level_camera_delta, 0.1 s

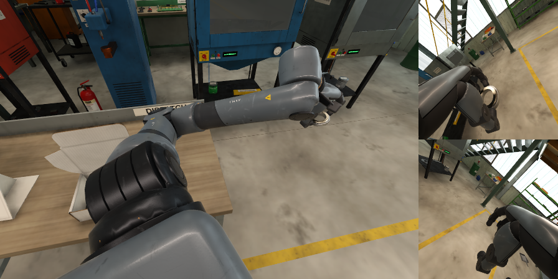R 579 323 -62, 18 98 10, 85 -20 48, 40, tips 17 8 116, 27 84 118, 6 44 75, -13 40 67. L 308 325 409, 18 98 11, -84 21 -50, 31, tips 17 -14 111, 27 -77 110, 6 -45 63, -14 -43 56. Base. Head 60 45. Camera 1472, 0 71 71, 100 0 0

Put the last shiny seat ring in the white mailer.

R498499498500500500499t500500500i500500500m500501499r500500499 L498498498500500500485t502490499i499509497m500500500r500500500 B447501489 E499500
